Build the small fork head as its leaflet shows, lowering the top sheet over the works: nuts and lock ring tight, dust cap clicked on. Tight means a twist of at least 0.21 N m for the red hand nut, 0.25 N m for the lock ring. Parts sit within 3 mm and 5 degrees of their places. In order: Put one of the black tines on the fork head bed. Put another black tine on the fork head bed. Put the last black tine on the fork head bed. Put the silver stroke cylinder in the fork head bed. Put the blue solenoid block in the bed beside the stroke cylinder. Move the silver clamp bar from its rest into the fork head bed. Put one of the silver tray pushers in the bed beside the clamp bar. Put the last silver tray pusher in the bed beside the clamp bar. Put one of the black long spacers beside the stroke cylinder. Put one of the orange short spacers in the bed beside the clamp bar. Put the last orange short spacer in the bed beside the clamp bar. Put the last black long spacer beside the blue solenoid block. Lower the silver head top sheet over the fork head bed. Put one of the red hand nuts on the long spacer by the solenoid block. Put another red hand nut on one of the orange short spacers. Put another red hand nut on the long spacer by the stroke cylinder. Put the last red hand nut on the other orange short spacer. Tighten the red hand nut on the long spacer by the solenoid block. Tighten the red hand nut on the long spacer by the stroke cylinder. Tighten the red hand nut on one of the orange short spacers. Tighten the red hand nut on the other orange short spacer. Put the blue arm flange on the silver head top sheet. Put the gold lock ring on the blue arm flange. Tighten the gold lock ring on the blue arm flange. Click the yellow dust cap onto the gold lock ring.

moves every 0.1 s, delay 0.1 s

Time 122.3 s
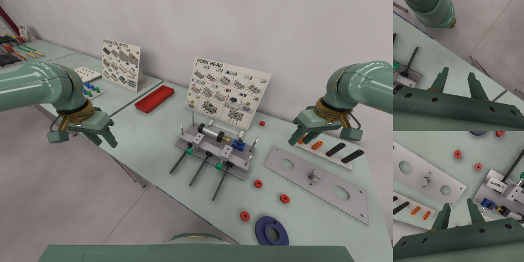C549 R592593315499600499400499490040e634542255 L426590313500600500401500516047e370533266 E500549

R550510510501503499500
R550509510501503499500
R549509510
R549510510500502499500
R548510511500503499500
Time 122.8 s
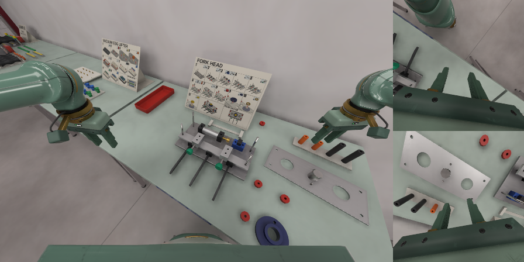C549 R619598320499600499400499494040e635543250 L426590313500600500401500516047e370533266 E500549

R548509511501503500500
R549509510501503500500
R549510510500503499500
R547511510500503499500
R542512510501502499500
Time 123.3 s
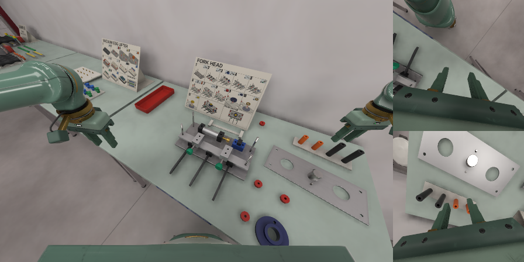C549 R645604325499600499400499500040e633546256 L426590313500600500401500516047e370533266 E500549

R531513507501502499500
R520512505
R509507503
hold
hold
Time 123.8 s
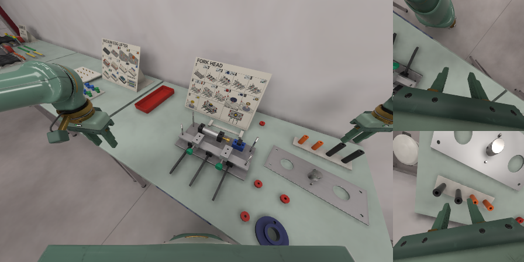C549 R658609328499600500400499502040e630548262 L426590313500600500401500516047e370533266 E500549

hold
hold
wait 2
R499500501
hold
hold
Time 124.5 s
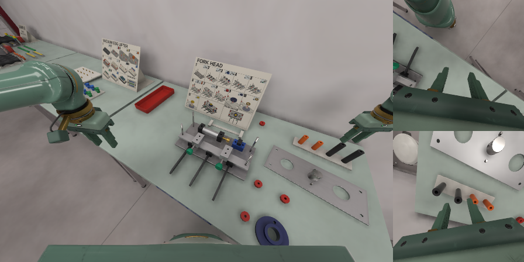C549 R657609328500600500400500502040e630548262 L426590313500600500401500516047e370533266 E500549

hold
R500509500
R501520500
R501525500
R501524499
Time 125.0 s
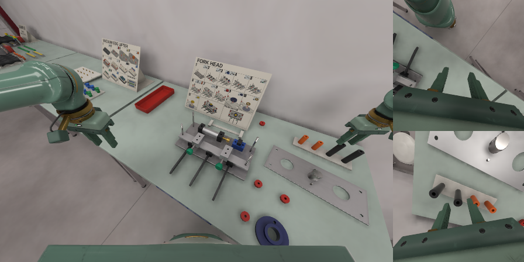C549 R658616328500600500400500503040e629551263 L426590313500600500401500516047e370533266 E500549

R500519499e498504503
R500513499
R500506500
hold
hold
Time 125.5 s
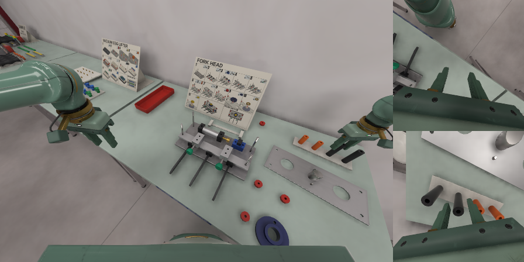C549 R658622328500600500400500502040e628552264 L426590313500600500401500516047e370533266 E500549

R500499499500500500460
hold
hold
hold
R500498500
R500488500
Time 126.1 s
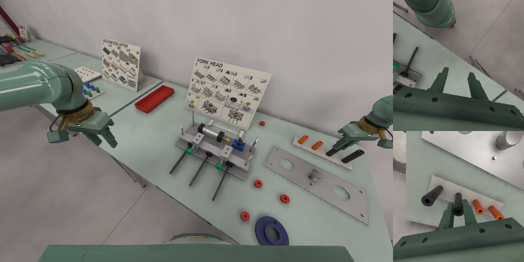C549 R658622328500600500400500502021e628552264 L426590313500600500401500516047e370533266 E500549

R500477500
R500472499
R500476499
R500486500
R500494500
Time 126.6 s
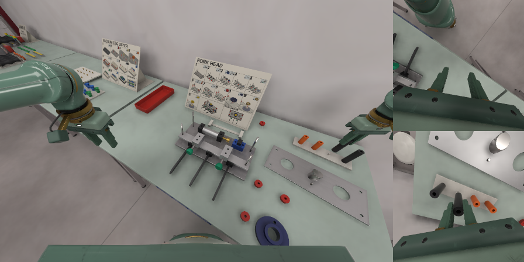C549 R658611328500600500400500502021e630548262 L426590313500600500401500516047e370533266 E500549

hold
hold
hold
hold
R500490500
R500479500
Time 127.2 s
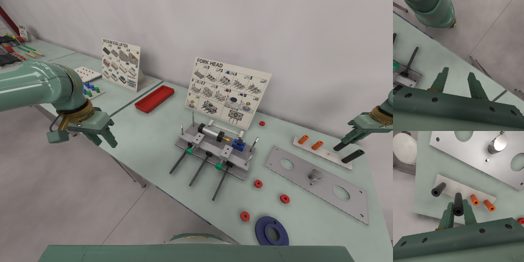C549 R658609328500600500400500502021e630548262 L426590313500600500401500516047e370533266 E500549

R500467499
R499461499
R499459500
R500463500
R500471500
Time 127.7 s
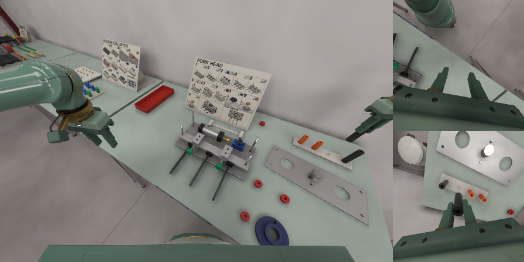C549 R658590328500600500400500502021e631542262 L426590313500600500401500516047e370533266 E500549

R500480499
R500489499
hold
hold
hold
B501501500
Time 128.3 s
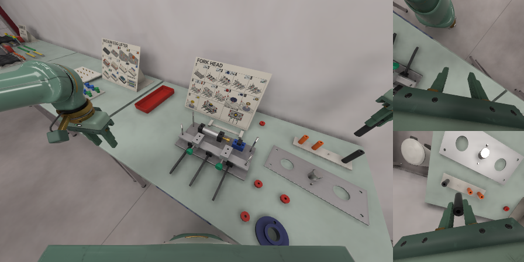C549 R658585328500600500400500502021e630540262 L426590313500600500401500516047e370533266 E500549

B506504500
B512509499
B517514499
B521518498
B524520498
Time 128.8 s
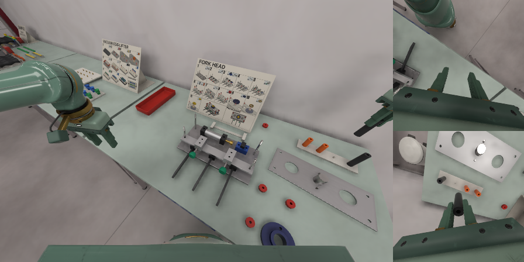C549 R657585328500600500400500502021e630540262 L426590313500600500401500516047e370533266 E500549

B525520498
B524519498
B521517498
B518515499
B512510499
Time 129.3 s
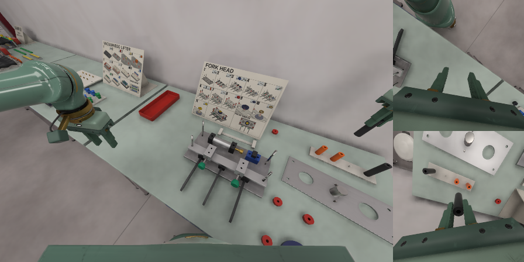C549 R658585328500600500400500502021e631540262 L426590313500600500401500516047e370533266 E500549

B506505499
hold
hold
hold
hold
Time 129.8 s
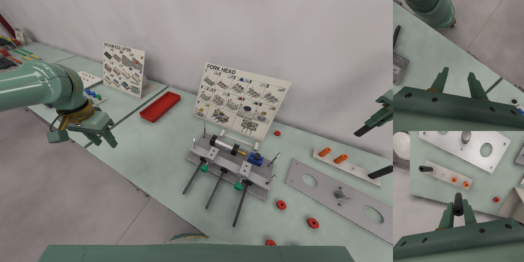C549 R658585328500600500400500502021e630540262 L426590313500600500401500516047e370533267 E500549

hold
hold
R486500502
R471500505
R458500507
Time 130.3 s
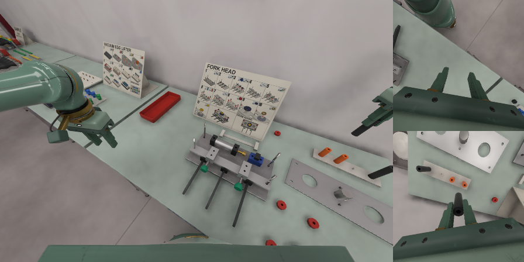C549 R652585330500600500400500502021e631540261 L426590313500600500401500516047e370533266 E500549

R451499509
R446500510
R446500510
R446500510
R446499510
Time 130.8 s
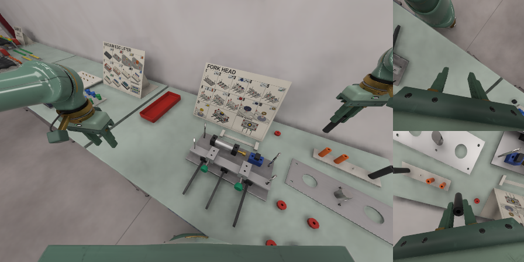C549 R625586335500600500400500503021e630541264 L426590313500600500401500516047e370533266 E500549

R445500510
R445500510
R446500510
R447500509
R447500509
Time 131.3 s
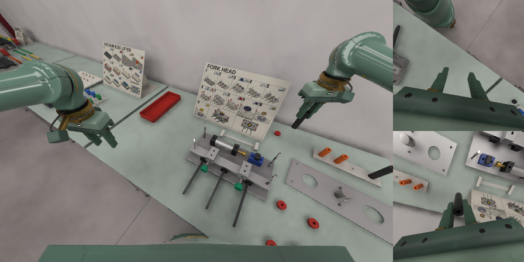C549 R599586340500600499400500503021e625540272 L426590313500600500401500516047e370533266 E500549

R447500509500499500500
R446500510
R446499510
R447500510
R447500509
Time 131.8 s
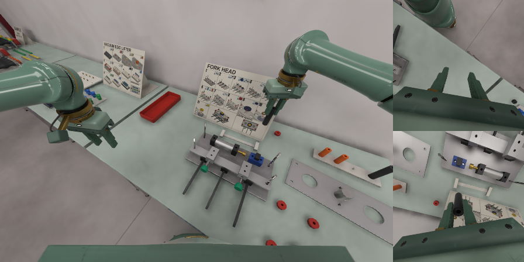C549 R568586346500600499400500502021e610539289 L426590313500600500401500516047e370533266 E500549

R446500509
R447500510
R447500510
R447500509
R447500509
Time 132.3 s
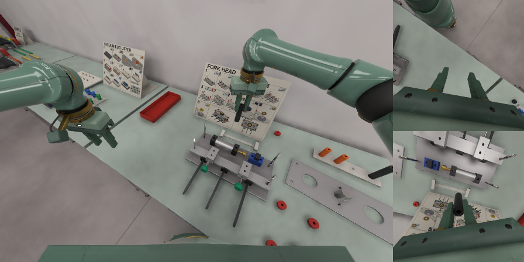C549 R539587352500600499400501502021e589537301 L426590313500600500401500516047e370533266 E500549

R447500509501499501500
R447502509
R451504509
R464508507
R477510504
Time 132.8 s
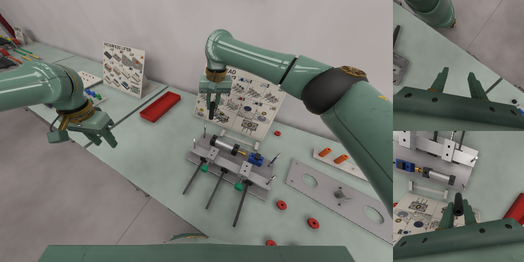C549 R514589357500600499400500501021e565538306 L426590313500600500401500516047e371533266 E500549

R490507502
hold
R501500500
hold
hold
hold
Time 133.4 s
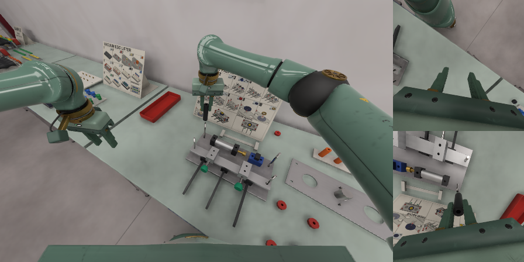C549 R511591358500600500400500501021e562539306 L426590313500600500401500516047e370533266 E500549

R501499499
hold
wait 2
R500501493500501499500
R500502488501501499500
R500503491501500499500
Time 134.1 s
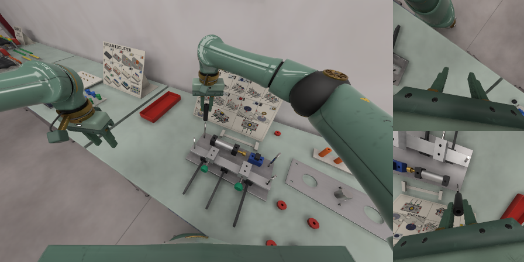C549 R511591356501600500400501502021e565539306 L426590313500600500401500516047e370533266 E500549

R501504497
R500504500
R500504500
R500504500
R500505499
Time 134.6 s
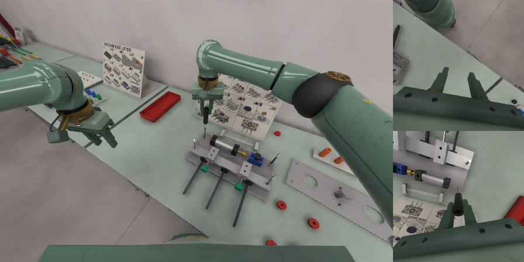C549 R511593354501600500400501502021e565540306 L426590313500600500401500516047e370533266 E500549

R500505499
hold
R500501500
hold
hold
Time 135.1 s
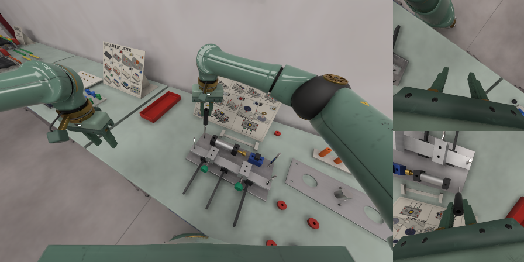C549 R511595355501600500400501502021e565541306 L426590313500600500401500516047e370533266 E500549

hold
R501510499
R501521499
R501527500
R500528500
R500537499
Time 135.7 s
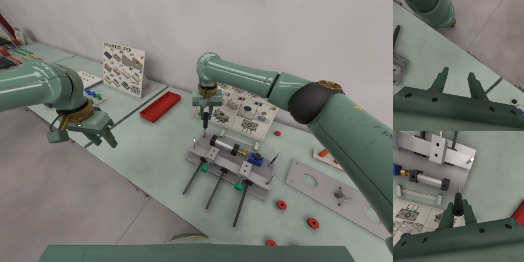C549 R511602355501600501400501502021e564547307 L426590313500600500401500516047e370533267 E500549

R500533500
R501528499
R501525499
R500520500
R500513500
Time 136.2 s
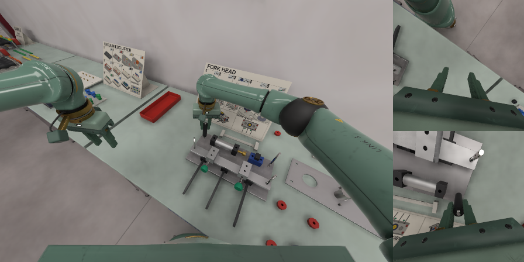C549 R512619355501600500400501502021e562555305 L426590313500600500401500516047e370533267 E500549

R500506499
hold
hold
R500500499500500500514
R500500499500500500513
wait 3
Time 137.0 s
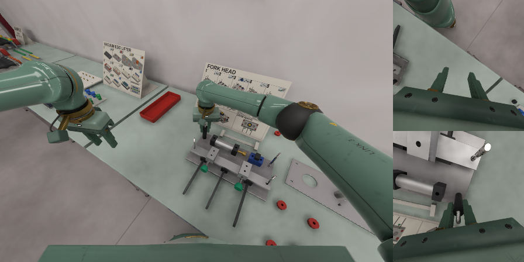C549 R511622355501600501400501501021e562556304 L426590313500600500401500516047e370533266 E500549

hold
R501497500
R501485500
R500470500
R501457499
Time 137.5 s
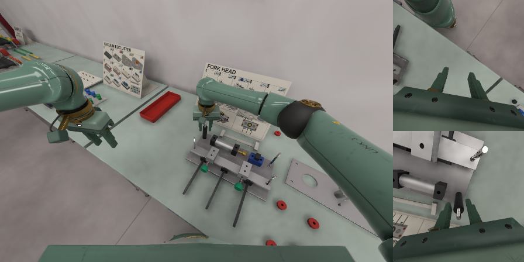C549 R512618354501600501400501502034e563555305 L426590313500600500401500516047e370533266 E500549

R503449499
R512448497
R522452495499500500506
R535463492
R544472490
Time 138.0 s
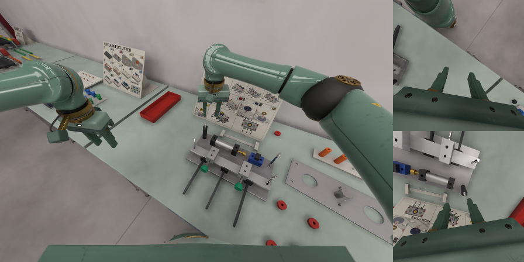C549 R520591353501600501400501502040e575539305 L426590313500600500401500516047e371533266 E500549

R550483488
R553491487
R555497487
R555499487
R555500487
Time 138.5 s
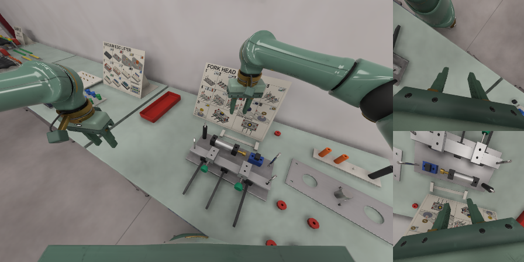C549 R548586346501600501400501502040e599537296 L426590313500600500401500516047e370533266 E500549

R554500487
R555500487
R555500487
R554500488
R553500488
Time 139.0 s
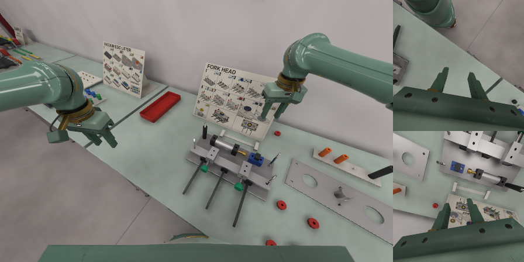C549 R576586339500600500400500501040e618538281 L426590313500600500401500516047e370533266 E500549

R554500487
R554500487
R554499487
R554500487
R553500487
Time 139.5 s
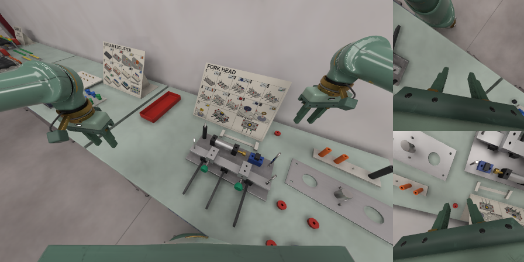C549 R605586332500600500400500501040e629539265 L426590313500600500401500516047e370533266 E500549

R553500488
R553499488
R554499487
R553501487
R553504487
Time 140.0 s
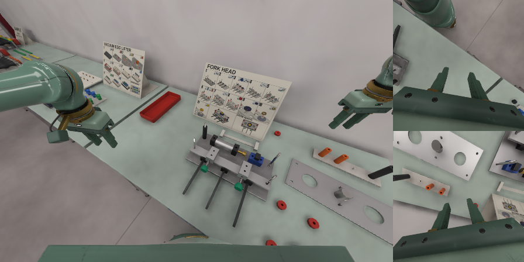C549 R630586326500600500400500501040e633539256 L426590313500600500401500516047e370533266 E500549

R552510488500500500500
R548519489
R541530491
R533539492
R523546495
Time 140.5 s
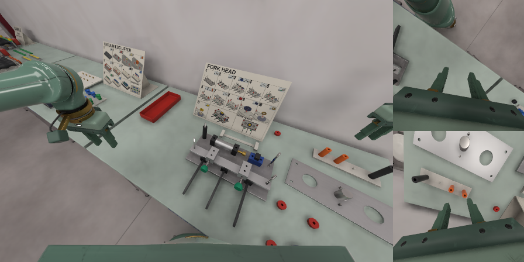C549 R656599320500600500400500501040e635543251 L426590313500600500401500516047e370533266 E500549

R514547497
R506539499
R502528499
R499515500
hold
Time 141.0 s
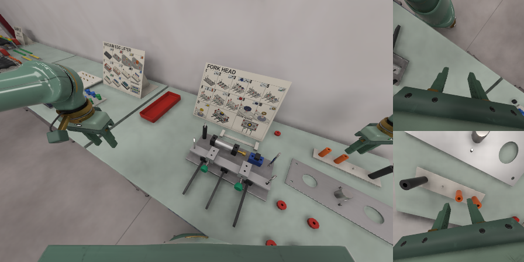C549 R661617319500600500400500501040e634548253 L426590313500600500401500516047e370533266 E500549

hold
hold
R500510500
R500521500
R499526500
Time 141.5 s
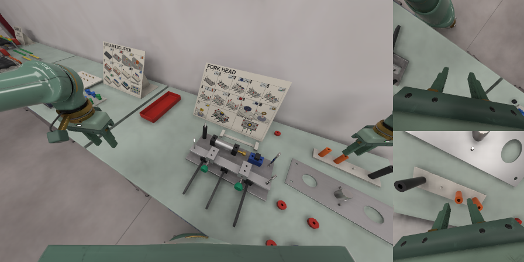C549 R661621319500600500400500501040e633549254 L426590313500600500401500516047e370533266 E500549

R499524500
R499519500
R500513500
R500507500
hold
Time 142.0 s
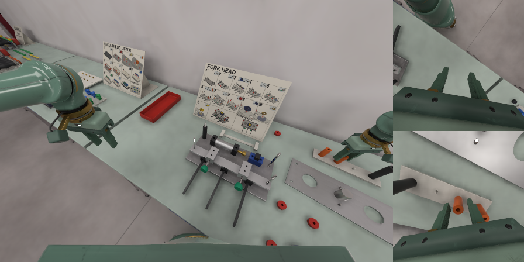C549 R660630319500600500400500501040e632553256 L426590313500600500401500516047e370533266 E500549

hold
R500499499500500501460
hold
hold
hold
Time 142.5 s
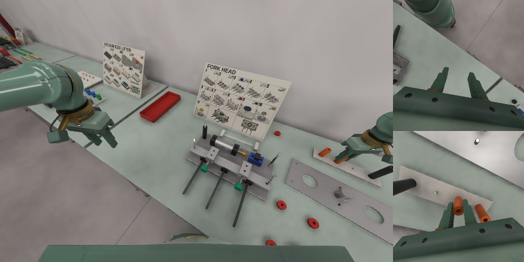C549 R660630319500600500400500501021e632553257 L426590313500600500401500516047e370533266 E500549

R500498500
R500488500
R500477500
R500472500
R499475500
R500485500500500500500
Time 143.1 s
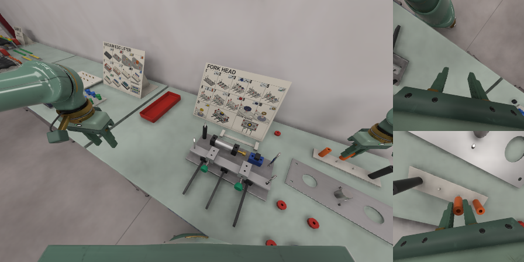C549 R660620319500600500400500501021e633549254 L426590313500600500401500516047e370533266 E500549

hold
hold
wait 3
R499500499
hold
hold
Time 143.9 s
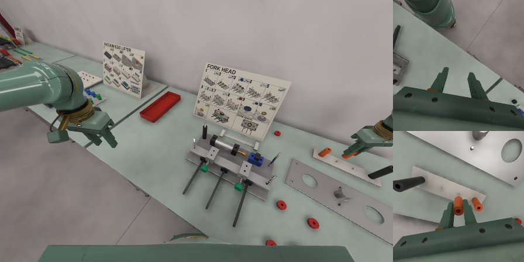C549 R660619319500600500400500501021e633549254 L426590313500600500401500516047e370533266 E500549

hold
R486497501
R470495503
R457493504
R449491504
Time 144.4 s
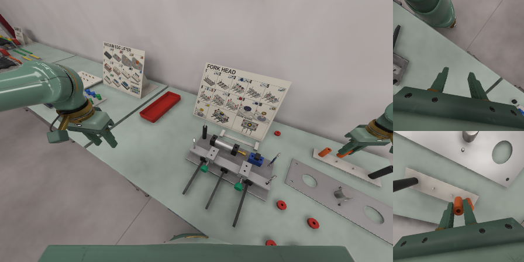C549 R649617320500600500400500501021e634548251 L426590313500600500401500516047e370533266 E500549

R446491504
R445491505e499496504
R444491506e498495507
R444491505e496500512
R444491505500499500500e495502514
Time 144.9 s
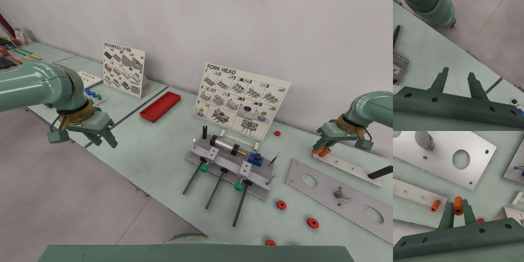C549 R621613323500600500400500501021e634546253 L426590313500600500401500516047e370533266 E500549

R444491505
R445491505
R445492505
R445492505
R445491505
